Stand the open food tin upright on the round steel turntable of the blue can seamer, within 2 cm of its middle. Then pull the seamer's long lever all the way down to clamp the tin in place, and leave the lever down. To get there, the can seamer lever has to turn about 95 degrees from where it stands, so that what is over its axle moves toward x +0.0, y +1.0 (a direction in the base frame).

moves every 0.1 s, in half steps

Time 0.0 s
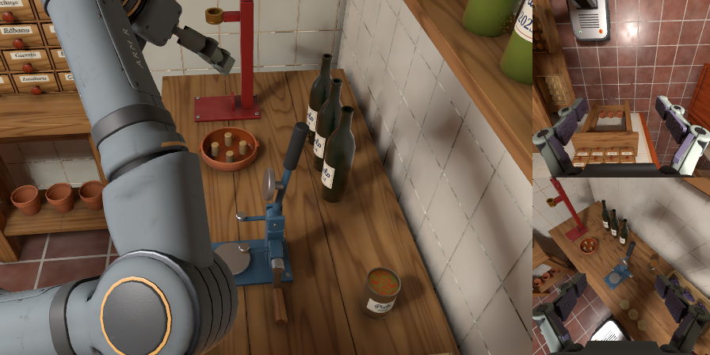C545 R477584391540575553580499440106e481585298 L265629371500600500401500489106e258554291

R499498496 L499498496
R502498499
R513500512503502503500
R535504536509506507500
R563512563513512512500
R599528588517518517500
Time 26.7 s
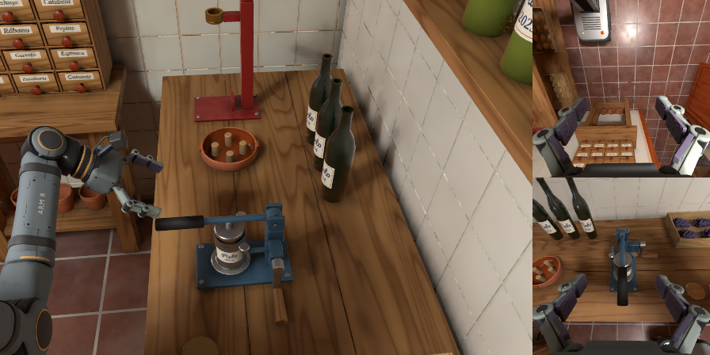C545 R450678416581558512511505401106e412661330 L265607371500600500401500489106e258533291

hold
hold
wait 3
R504500499
hold
hold
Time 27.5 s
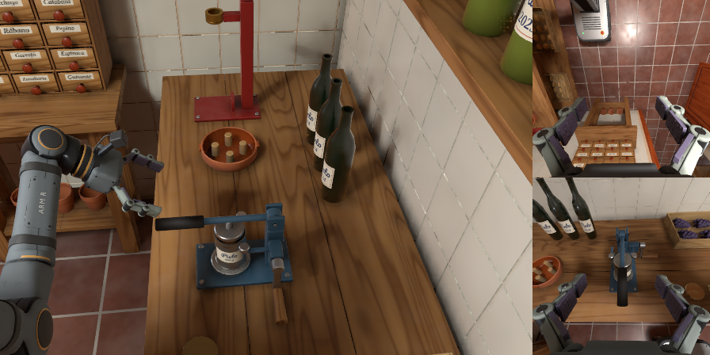C545 R450678416581558512511505401106e412661330 L265607371500600500401500489106e258533291

hold
hold
hold
hold
hold
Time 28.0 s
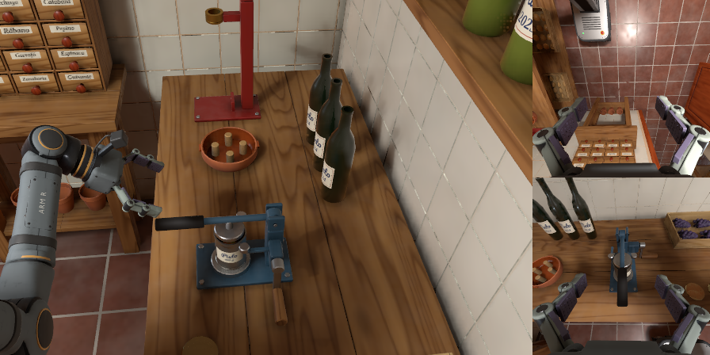C545 R450678416581558512511505401106e412661330 L265607371500600500401500489106e258533291

hold
hold
hold
hold
hold
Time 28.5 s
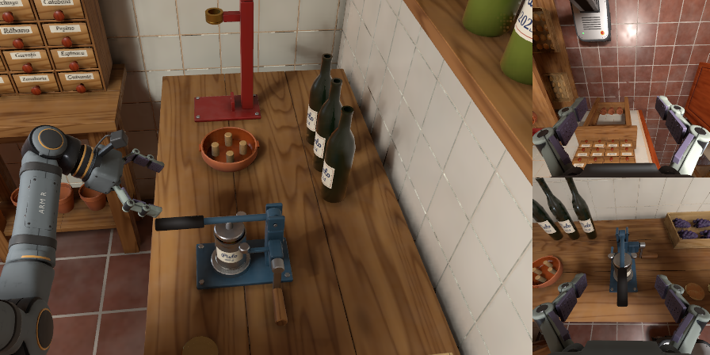C545 R450678416581558512511505401106e412661330 L265607371500600500401500489106e258533291

done
